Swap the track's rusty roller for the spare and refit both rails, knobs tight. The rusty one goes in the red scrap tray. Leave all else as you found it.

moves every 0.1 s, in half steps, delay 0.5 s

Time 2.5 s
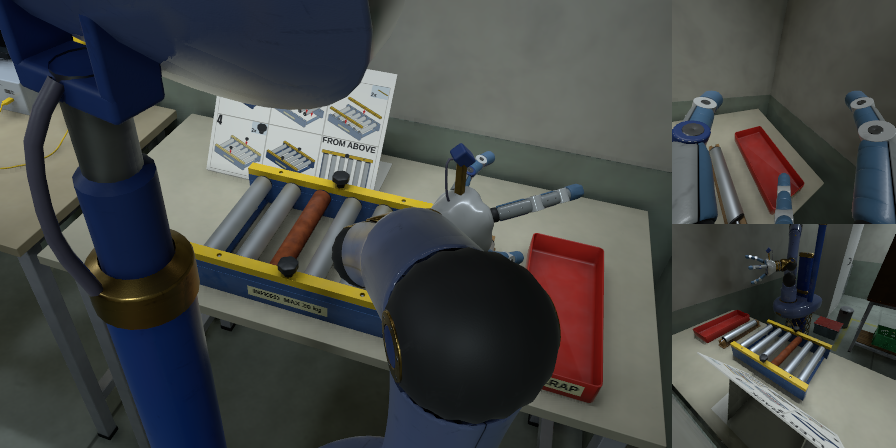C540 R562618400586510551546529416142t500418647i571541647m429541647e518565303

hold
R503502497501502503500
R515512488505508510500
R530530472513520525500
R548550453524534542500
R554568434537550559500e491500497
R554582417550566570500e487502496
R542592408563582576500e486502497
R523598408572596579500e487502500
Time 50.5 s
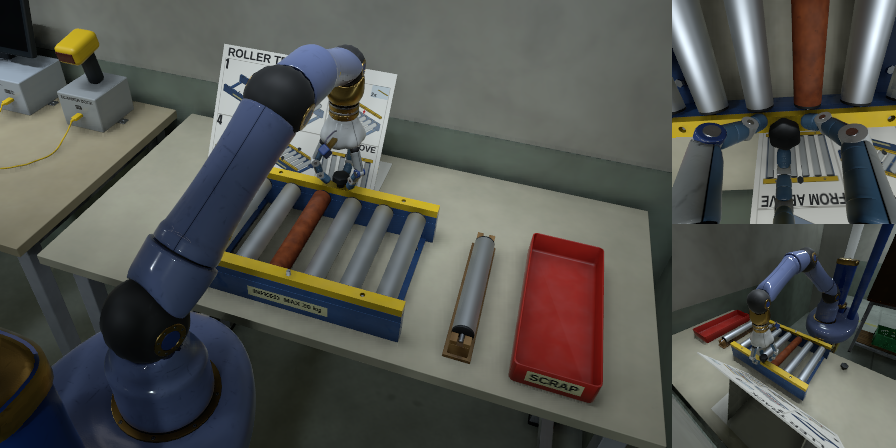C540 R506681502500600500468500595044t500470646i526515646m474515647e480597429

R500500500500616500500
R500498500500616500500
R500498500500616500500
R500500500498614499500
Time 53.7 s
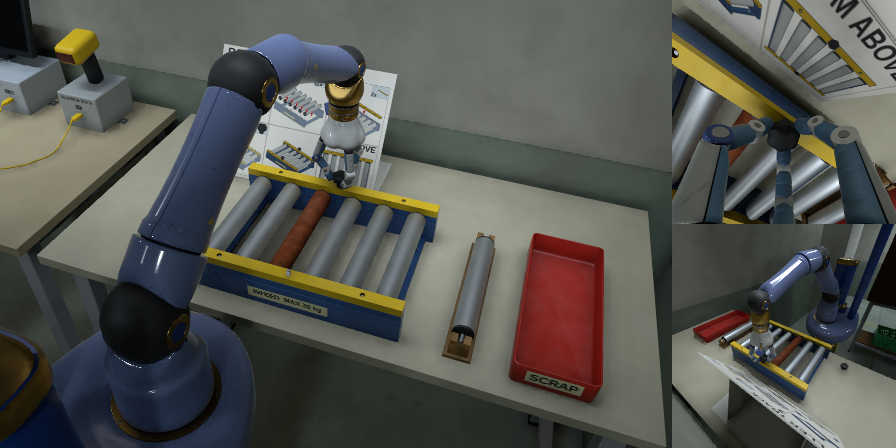C540 R506681503500600500600500500028t500478646i518511645m480511645e469596434

R500498500501384503500e528506486
R500498500501384503500
R500498500502384501500
R500498500502384501500
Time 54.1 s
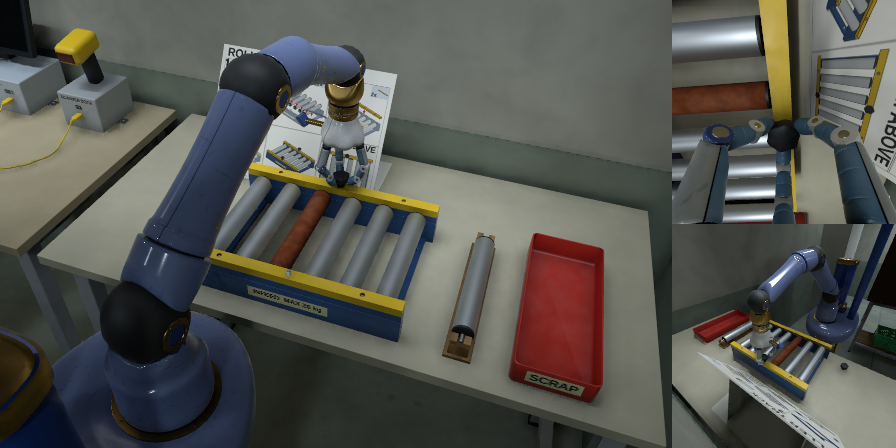C540 R505681503500600500559500580028t500478646i518511645m480511645e473596432

R500496500500386500500
R500496500500384500500
R500496500502384501500
R500496500501384503500
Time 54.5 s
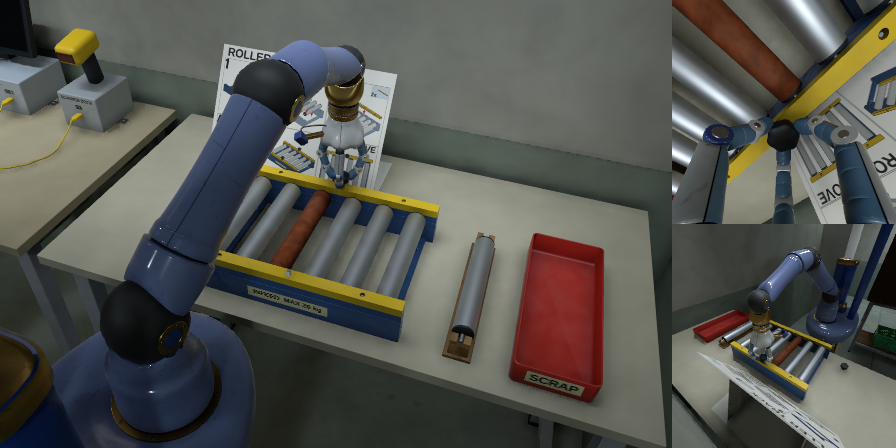C540 R505681502500600500490500599028t500478646i518511645m480511645e478597429

R500496500500384500500i467478473
R500496500500384500500e527514490
R500496500502386501500
R500496500501384503500t500529482i468479474m533480475
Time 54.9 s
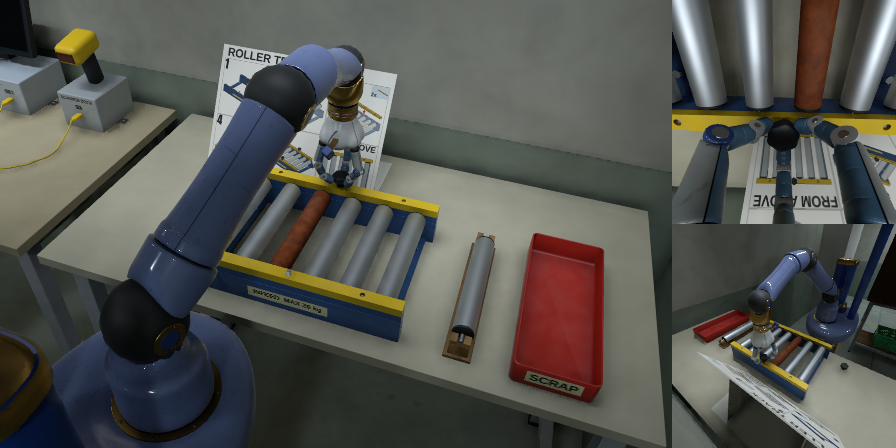C540 R505681502500600500420500559028t500478646i518511645m480511645e482598427

R499496502500402500500t500515493i483488490m518489491
R499496502500428500500t500499500i499500500m500500501
R499496502502458501500i501500500m499500500
Rt500498500i501500500m499500500
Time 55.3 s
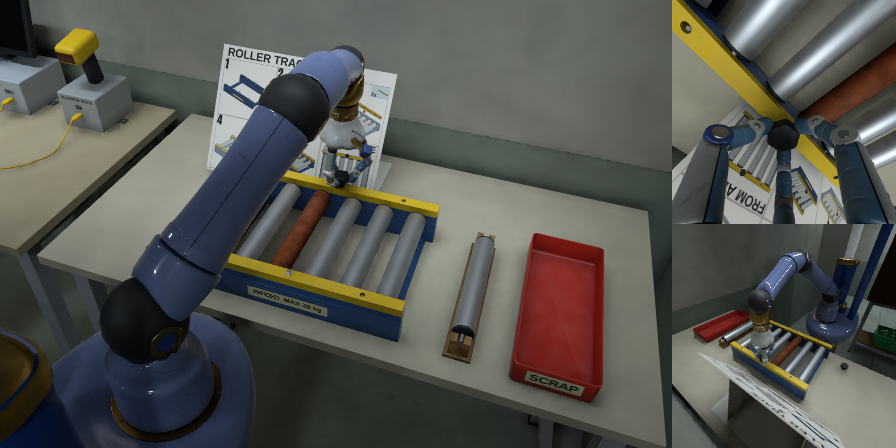C540 R506681502500600500402500480028t500478646i518511645m480512645e488600425

R500500500500526500500t500498500i501500499m499501499
R500500500498574499500t500497500i501500499m498501499
R500500500498606499500t500495500i505502500m495503500
R498500499500614500500i505503500
